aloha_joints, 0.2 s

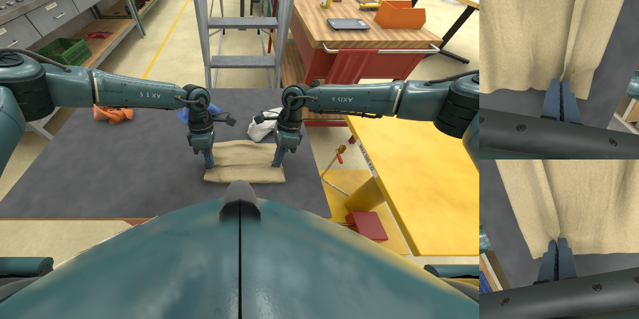R joints 85 30 -107 85 -71 76 -39, 429 -119 824, -34 13 -93, 94 0 -34, 2. L joints 90 24 -116 85 -66 71 -37, 425 94 823, -33 -10 -94, -94 0 33, 2. Torso joints 380. Base. Head 0 54. Camera 102 0 1298, 58 0 -81, 0 -100 0
[1.575, 0.418, -2.022, 1.475, -1.160, 1.231, -0.644, 0.02, 1.478, 0.525, -1.876, 1.480, -1.247, 1.322, -0.682, 0.02, 0.380, 0.000, 0.000, 0.000, 0.001, 0.950]

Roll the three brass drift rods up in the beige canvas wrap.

[1.575, 0.418, -2.023, 1.475, -1.161, 1.231, -0.644, 0.00, 1.477, 0.523, -1.875, 1.476, -1.246, 1.324, -0.684, 0.00, 0.380, 0.000, 0.000, 0.000, 0.002, 0.949]
